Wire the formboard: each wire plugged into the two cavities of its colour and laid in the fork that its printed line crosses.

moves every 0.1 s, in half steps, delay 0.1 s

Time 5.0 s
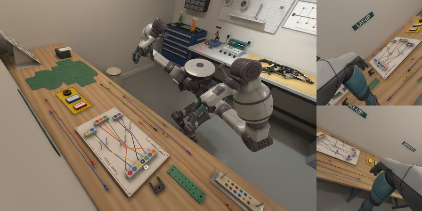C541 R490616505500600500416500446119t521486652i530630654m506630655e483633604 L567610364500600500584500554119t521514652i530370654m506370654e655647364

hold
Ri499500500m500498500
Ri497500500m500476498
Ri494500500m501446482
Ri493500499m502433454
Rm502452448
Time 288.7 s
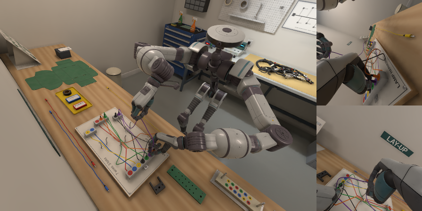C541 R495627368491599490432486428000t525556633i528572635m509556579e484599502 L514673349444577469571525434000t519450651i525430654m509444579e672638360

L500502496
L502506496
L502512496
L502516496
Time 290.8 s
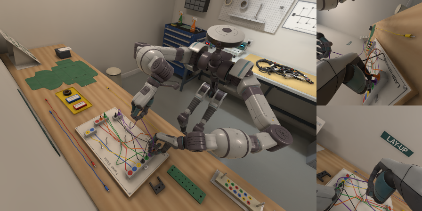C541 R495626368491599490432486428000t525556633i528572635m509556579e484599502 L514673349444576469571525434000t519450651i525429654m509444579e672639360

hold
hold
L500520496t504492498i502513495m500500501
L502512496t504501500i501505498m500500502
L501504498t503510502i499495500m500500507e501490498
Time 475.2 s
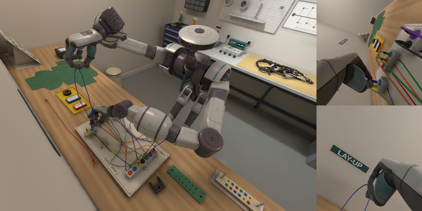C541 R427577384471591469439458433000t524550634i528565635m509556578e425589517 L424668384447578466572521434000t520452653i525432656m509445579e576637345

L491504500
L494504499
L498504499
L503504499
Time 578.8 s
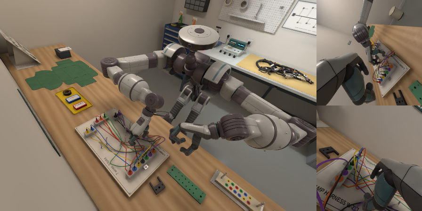C541 R494675368497600498432497427034t523520640i523596642m508554593e434622473 L538635334452579462573512433016t524468633i525416635m508446593e687619357

hold
Rt501500500
hold
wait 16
R499488502 L502500501t500504500i499496500
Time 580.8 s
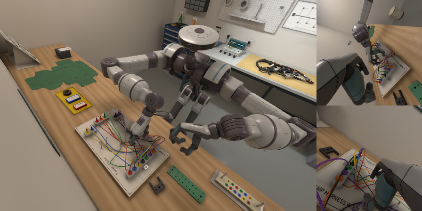C541 R494675368497600498432497427035t523520640i523596642m509554593e434622473 L538635334452579462573512433016t524468633i525416635m508446593e687619357

R496472503 L504500502t500507501i499493500
R495456504 L504500505t499510503i498490503
R496448507 L507500508t497511509i497490509
R494432511 L509500509t497507508i498493509
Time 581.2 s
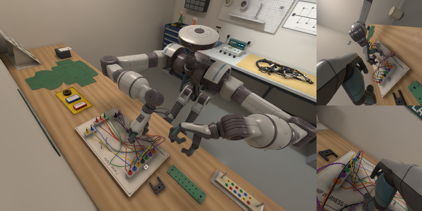C541 R494667369497600498432497427035t523520640i523596642m509554593e433617474 L539635335452579462573512432032t523478637i523405639m508446593e688619358

R489416517 L511500513
R480402530 L512500516t499501502i500499501
R467398546t499498503i499502503 L514500516
R445416568 L514500516t501501501
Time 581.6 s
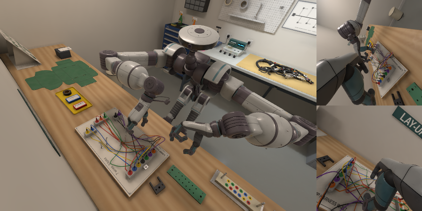C541 R490648374497600497432496427036t523520640i523597642m509554593e431607481 L542635338452579462573512433037t521481643i523402645m508446593e691618360

R428444584t499498503 L514500516
R418470594 L511500513
R414482597 L509500509
R414486597 L505500507
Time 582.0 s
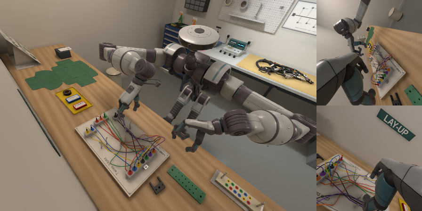C541 R474640393497600497432496426038t522518643i522598645m509554593e424606505 L544635341452579462573512432038t522482644i523402645m508446593e694617362

R416486598 L506500506
R417486596 L504500505
R419488593e499502638
R430488580e506502616
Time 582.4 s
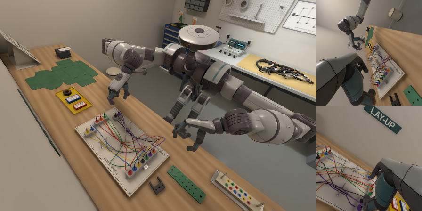C541 R457637413497600497432496426038t522518643i522598645m509554593e422608534 L545635342452579462573512432038t522482644i523402645m508446593e695617363

R443490565e508502595 L500500500
R461494543e507506563
R477496526
R489498512
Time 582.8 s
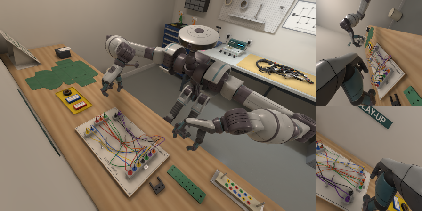C541 R448635423497600497432496426038t522518643i522598645m509554593e423608549 L545635342452579462573512432038t522482644i523402645m508446593e695617363

hold
R500500500
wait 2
R500502496t501504494i501497495
R498502490t502505491i502495492
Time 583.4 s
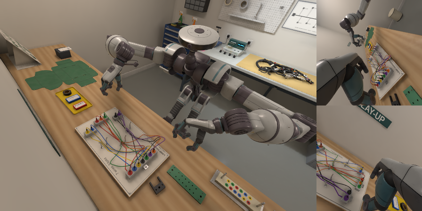C541 R447635424497600498432496426038t522518643i522598644m509554593e423608549 L545635342452579462573512432038t522482644i523402645m508446593e695617363

R498504483t502505491i502496492
R496506478t501504495i501496495
R495510468t501504498i501496498
R492510460t500503499i500495499
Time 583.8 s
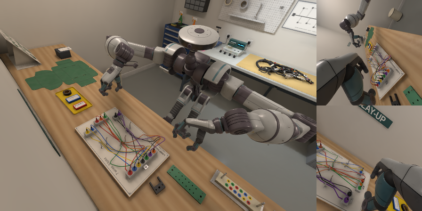C541 R447636420497600498432497426028t524524634i525592635m509554593e423609545 L545635342452579462573512433038t522482644i523402645m508446593e695617363

R491512450i501495500
R490514442t500502500i501495500
R489516440t500504500i500495500
R489514440t500504500i500495500
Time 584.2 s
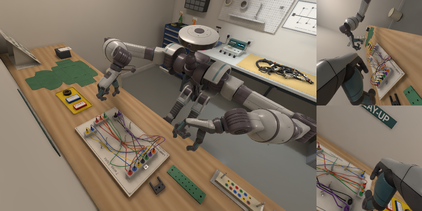C541 R445639409498600498432497426022t524527633i526586635m509554593e421610534 L545635342452580462573512433038t522482644i523402645m508446593e695617363

R490514438t500504500i500495500e499498447
R490516438t500503500i501495500
R490516438t500503500i501495500
R489518440t500503500i501495500
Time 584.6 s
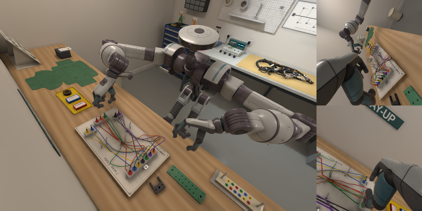C541 R442642397498600498432497427014t524532633i526579635m509554593e421610523 L545635342452580462573512433038t522482644i523402645m508446593e695617363

R489522440t500504500i500495500
R490528442t500504500i500495500
R490534447t500504500i500495500
R491538450t500504500i501495500
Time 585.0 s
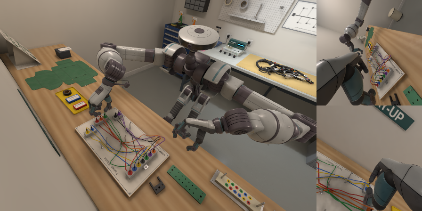C541 R440647384498600498432497426007t524537633i527573635m509554593e422613512 L545635342452580462573512433038t522482644i523402645m508446593e695617363

R492544455t500504500i501495500
R492544460t500504500i501495500
R493542467t500505500i500496500
R496538473t500505500i500497500
